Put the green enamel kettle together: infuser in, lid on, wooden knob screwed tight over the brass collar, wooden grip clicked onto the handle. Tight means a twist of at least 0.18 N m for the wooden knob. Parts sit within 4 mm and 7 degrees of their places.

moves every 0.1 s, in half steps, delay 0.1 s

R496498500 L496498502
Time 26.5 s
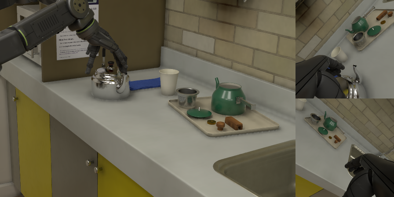C518 R473589578500600500593500538081t513490603i518589604m503590605r489590602l476588586e404568515 L458604704500600500407500462081t513510603i518411604m503410605r489410602l476412586e375553740

R496494500e503498501 L496494502
R496480500e500482500 L498480501e502482499
R495462498e500464500 L498462501e502464499
R496446500e512476506 L496446500e502452499
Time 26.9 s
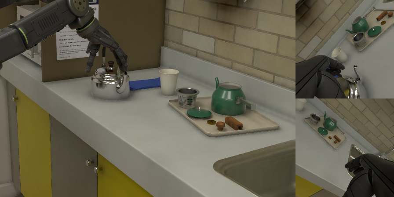C518 R473585578500600500593500538081t513490603i518589604m503590605r489590602l476588586e404565515 L458601704500600500407500462081t513510603i518411604m503410605r489410602l476412586e375550740

R496438500e515478508 L496438500e500446500
R496440500e512468506 L496440502e502446499
R496452500e495436498 L498450501e502448499
R496468500e488436494 L496468502e502464499
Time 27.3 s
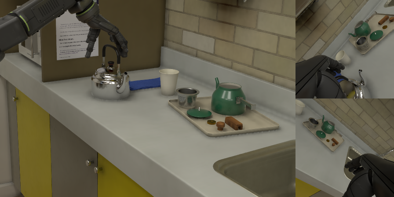C518 R473576578500600500593500538081t513490603i518589604m503590605r489590602l476588586e405561516 L458592703500600500407500462081t513510603i518411604m503410605r489410602l476412586e374542740

Re491462495
hold
R496498500
hold
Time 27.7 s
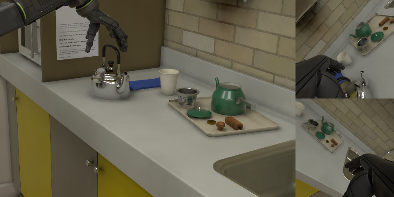C518 R472573578500600500593500538081t513490603i518589604m503590605r489590602l476588586e404553515 L458589704500600500407500462081t513510603i518411604m503410605r489410602l476412586e375538740

hold
hold
B502499498
B506497492
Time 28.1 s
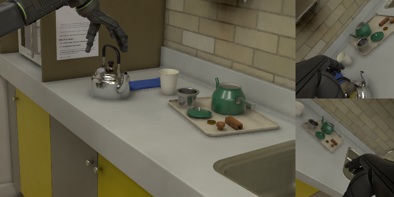C518 R473573578500600500593500538081t513490603i518589604m503590605r489590602l476588586e404553515 L458589703500600500407500462081t513510603i518411604m503410605r489410602l476412586e375538740

B512495483
B519491474
B526488465
B531485458
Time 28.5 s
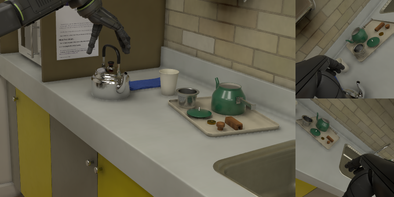C518 R477573567500600500595500530081t513490603i518589604m503590605r489590602l476588586e404553509 L472589694500600500405500470081t513510603i518411604m503410605r489410602l476412586e392538736

B536482451
B541479444
L496496497 B545478438
B548476433
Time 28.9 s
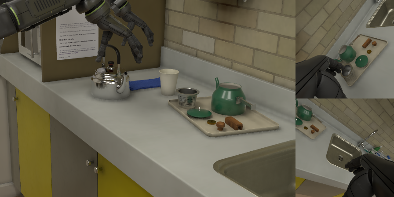C518 R484573545500600500599500516081t513490603i518589604m503590605r489590602l476588586e404553500 L497589671500600500401500484081t513510603i518411604m503410605r489410602l476412586e419538727

B550474429
B552472427
B554472425
B555472424
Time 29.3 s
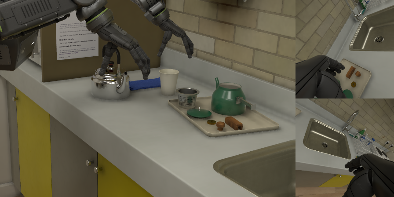C518 R488573511500600500600500495081t513490603i518589604m503590605r489590602l476588586e400553485 L528589631500600500400500505081t513510603i518411604m503410605r489410602l476412586e463538703

B554472425
B552472427
B550474430
B548476434
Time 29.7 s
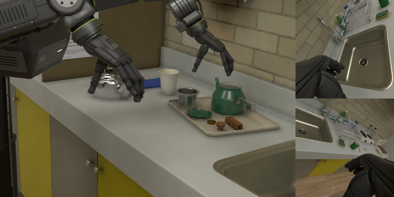C518 R485573474500600500596501472081t513490603i518589604m503590605r489590602l476588586e392552470 L551589582500600500404500528081t513510603i518411604m503410605r489410602l476412586e504537667

B545477438
B541479444
B536482450
B530485457
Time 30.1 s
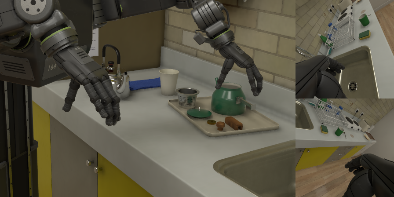C518 R474574443500600501588501453081t513490603i518589604m503590605r489590602l476588586e381552456 L561589536500600501412500547081t513510603i518411604m503410605r489410602l476412586e535537624

B525488466
B519491475
B513495483
B506498491
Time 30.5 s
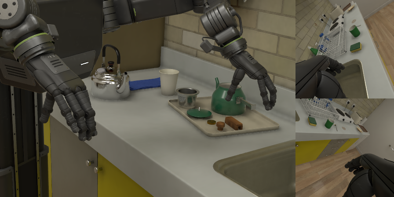C518 R468573432500600500584500446081t513490603i518589604m503590605r489590602l476588586e377552453 L562589517500600500416500554081t513510603i518411604m503410605r489410602l476412586e543537609

hold
hold
hold
hold
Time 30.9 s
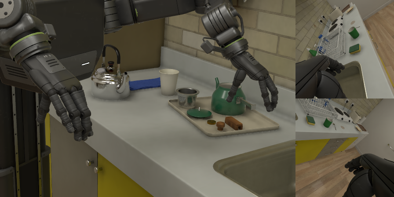C518 R467573432500600500584500446081t513490603i518589604m503590605r489590602l476588586e376552452 L562589516500600500416500554081t513510603i518411604m503410605r489410602l476412586e544537605

hold
hold
hold
hold
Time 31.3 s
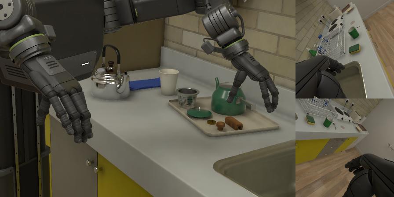C518 R468574431500600500584501446081t513490603i518589604m503590605r489590602l476588586e376553452 L562589516500600500416500554081t513510603i518411604m503410605r489410602l476412586e544538605

hold
hold
hold
hold
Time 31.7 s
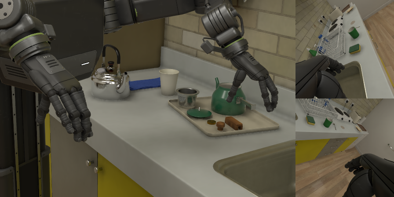C518 R467573432500600500584500446081t513490603i518589604m503590605r489590602l476588586e376553452 L562589516500600500416500554081t513510603i518411604m503410605r489410602l476412586e544537605

Li499500500m500508500r500503501
Li497500500m500529494r500520500l501510505
Li496500500m501546476r501549484l504536503
Li496500500m502541464r502550462l506553484
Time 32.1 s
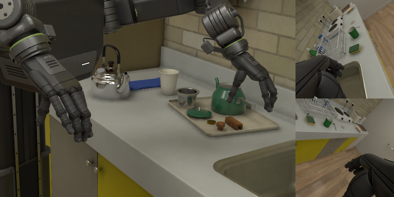C518 R467573432500600500584500446081t513490603i518589604m503590605r489590602l476588586e376553452 L562589516500600500416500554072t513510603i515411604m503441598r490435601l478426592e544538605

Lm502522468r502532458l505542461
Ll502517463
Lm500502494l501502481
Lm500501495r500500497l500499494
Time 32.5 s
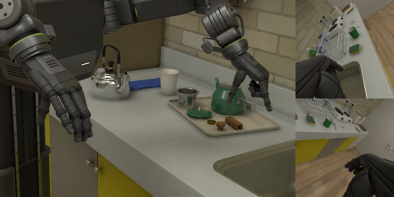C518 R467573432500600500584500446081t513490603i518589604m503590605r489590602l476588586e376553452 L562589516500600500416500554060t513511603i513412604m505463566r492467560l482468554e544538605

L501500511500498500500t500497501i500504501r500499496
L508502534500494500500t500492501i500509498
L515506564500490500500t500489497i500512491
L524512595500484500500t500489493i500510489
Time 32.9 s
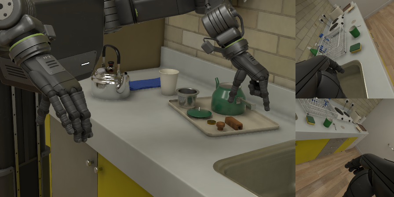C518 R467573431500600500584500446081t513490603i518589604m503590605r489590602l476588586e376553452 L563590520500600500414500552046t513503604i513424603m505464562r492466556l482467551e544538609

L529514615500480500500t500489487i500509488
L532516625500478500500t500490489i501510494e487512602
L531516627500478500500t500489493i501510497e481514603
L531516627500478500500t501490497i501505499e475516599
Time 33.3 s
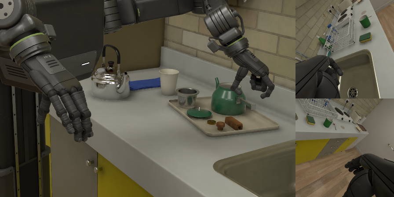C518 R468573432500600500584500446081t513490603i518589604m503590605r489590602l476588586e376553452 L568592538500600500409500542028t513490592i513435592m505464562r492466556l482467551e544540622

L530516626501478502500t501494499i501505500
L532516625501478502500i500503500
L532516625501478502500
L532516627502478499500t500499500
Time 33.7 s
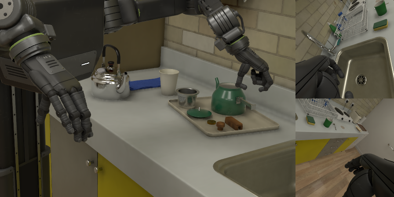C518 R467573432500600500584500446081t513490603i518589604m503590605r489590602l476588586e377553452 L575595563500600499404500528018t514483590i514441592m505464562r492466556l482467551e536545645

L532516627502478499500t500498500
L530516626502478499500i501503499l500500499
L527518625500478500500t500501500i500501500
L521518625500478500500t500499500i500499500
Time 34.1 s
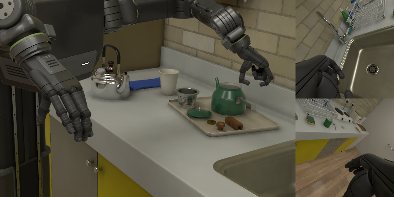C518 R467573432500600500584500446081t513490603i518589604m503590605r489590602l476588586e377553452 L580598583500600500401500516015t514481590i514442591m505464562r492466556l482467550e529550657

L515518626500476500500
L508518627502476499500i500499500
L499518627503476501500
L489520628503476501500e423534548
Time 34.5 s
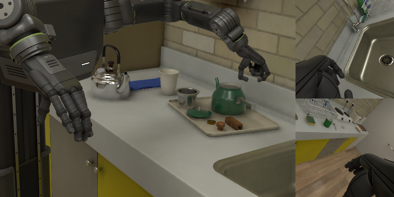C518 R467573432500600500584500446081t513490603i518589604m503590605r489590602l476588586e377553452 L583602606500600499400500502015t514480590i514441591m505464562r492466556l482467550e518556668

L479520626502476499500
L469522624500478500500
L460522619500478500500
L452522617500478500500
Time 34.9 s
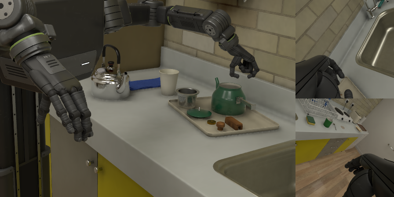C518 R467573432500600500584500446081t513490603i518589604m503590605r489590602l476588586e377553452 L579606628500600499401500488015t514480590i514441591m505464562r492466556l482467550e503562678

L444520614502478499500e400516528
Re500500500 L436522611503478501500
L432520608503480501500
L429522606501480502500
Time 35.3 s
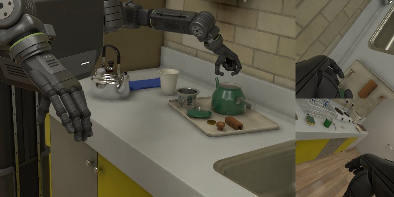C518 R467573432500600500584500446081t513490603i518589604m503590605r489590602l476588586e377553452 L568610651500600500404500473015t514480590i514441591m505464562r492466556l482467550e480567684

L428520604500480500500
L426522605500480500500
L426522605500480500500e403506492
L426522605500480500500e409506486
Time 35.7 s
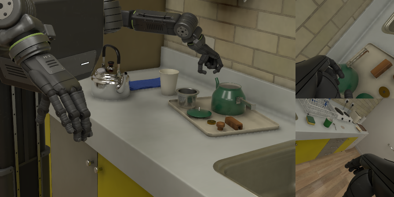C518 R467573432500600500584500446081t513490603i518589604m503590605r489590602l476588586e377553452 L557614668500600499407500463015t514480590i514441591m505464562r492466556l482467550e466568684

L426522605501478502500e420496486
L428526604501478502500e430464489
L430536598500480500500e446434493
L432552589502484499500e464424495
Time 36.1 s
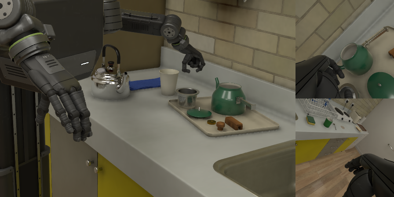C518 R467573432500600500584500446081t513490603i518589604m503590605r489590602l476588586e377554452 L543619688500600499414500450015t514480590i514441591m505464562r492466555l482467550e448563682

L439564572502488499500e481436498
L453566550e496460500
L469556528e505478502
L484534512
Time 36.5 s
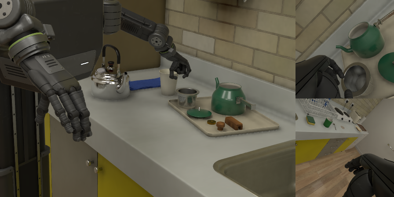C518 R467573432500600500584500446081t513490603i518589604m503590605r489590602l476588586e377553452 L534629698501600500416500445015t514480590i514441591m505464562r492466555l482467550e446555682

hold
L498502501
hold
hold
L507516497e513502505
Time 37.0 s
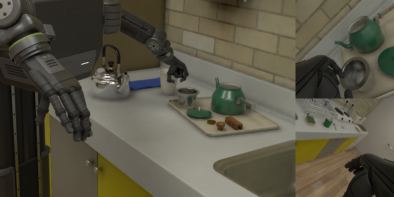C518 R467573432500600500584500446081t513490603i518589604m503590605r489590602l476588586e377553452 L533632699500600500416500445015t514480590i514441591m505464562r492466555l482467550e446554682

L513534494501500502500e529504508
L515548490e537508511
L512550492e537508511
L508546494e532510507
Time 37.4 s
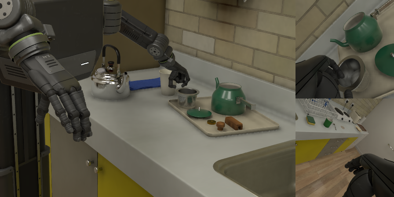C518 R467573432500600500584500446081t513490603i518589604m503590605r489590602l476588586e377554452 L535638698500600500416500445015t514480590i514441591m505464562r492466555l482467550e450555683

L504540498t500498500i500503500e527506505
L500526500t500495500i500505500
hold
L498504501i501505500
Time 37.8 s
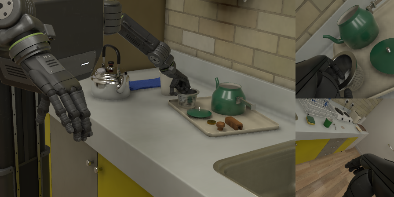C518 R467573432500600500584500446081t513490603i518589604m503590605r489590602l476588586e377554452 L535645698500600500416500445009t514476591i514445592m505464562r492466555l482467550e455556684

Li501505500
Lt500499500i500505500
Lt500498500i500505500
Lt500497500i500505500
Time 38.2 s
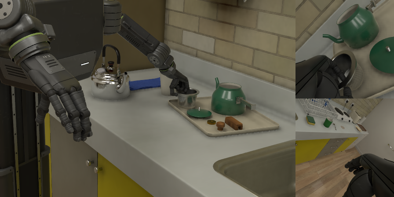C518 R467573432500600500584500446081t513490603i518589604m503590605r489590602l476588586e377554452 L535645698500600500416500445005t514474591i515449592m505464562r492466555l482467550e455557684

Li501505500
Lt501497500i501505500
Lt500496500i500501500
Lt500499499i500502499
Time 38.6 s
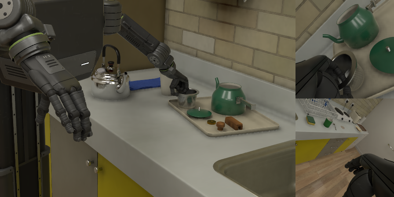C518 R467573432500600500584500446081t513490603i518589604m503590605r489590602l476588586e377554452 L535645698500600500416500445000t514472591i516455592m505464562r492466555l482467550e455557684

Lt500497497i500503497m500499498r500500498l500499499
Lt501493496i501508496m500500497l501500498
Lr500500497l501500498
Lt501495498m500500497l501500498
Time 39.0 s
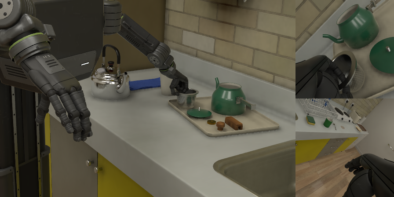C518 R467573432500600500584500446081t513490603i518589604m503590605r489590602l476588586e377554452 L535645698500600500416500445000t515469589i516457591m505464559r492466554l482467548e455557684

L502496499r500500498l501500498
L505474497501500497500m500500497r500500498l500500498
L513446496502500495500t500494497r500500498l500500498
L523416493505500493500i501506497m500500498r500500498l500500498
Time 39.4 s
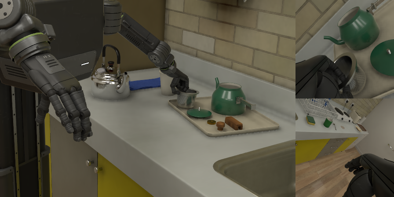C518 R467573432500600500584500446081t513490603i518589604m503590605r489590602l476588586e377554452 L536642698501600501416501445000t515469590i516457591m505464556r492466551l482467546e455556684

L535398490506500490500
L554396487507500488500t501493498m500499498r500499498l500499498
L570404484507500488500
L591426481507500488500
